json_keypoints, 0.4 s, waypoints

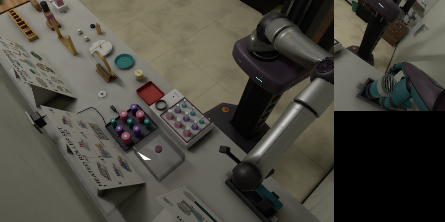R 399 341 175, 0 0 -100, -99 -12 0, 68, tips 15 5 124, 23 88 126, 6 89 126, -10 39 64, -22 39 58. Base. Camera 799 441 1067, -27 -45 -85, -84 54 -2
{"arm": {"points": [399.4, 341.3, 294.9, 443.1, 346.4, 174.8, 355.4, 335.7, 175.0], "thumb": [14.9, 5.1, 124.2], "index": [23.4, 88.3, 125.6], "middle": [6.2, 88.6, 125.5], "ring": [-9.8, 39.3, 64.1], "little": [-21.5, 39.1, 58.2]}, "base": [0.0, 0.0, 0.000]}

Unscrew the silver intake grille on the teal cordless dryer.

{"arm": {"points": [398.6, 340.7, 295.2, 428.9, 309.0, 175.2, 369.2, 373.2, 175.2], "thumb": [15.0, 5.6, 124.2], "index": [23.8, 88.6, 125.6], "middle": [6.2, 88.4, 125.5], "ring": [-9.8, 40.3, 65.7], "little": [-20.7, 39.4, 59.9]}, "base": [-0.2, -0.2, 0.000]}
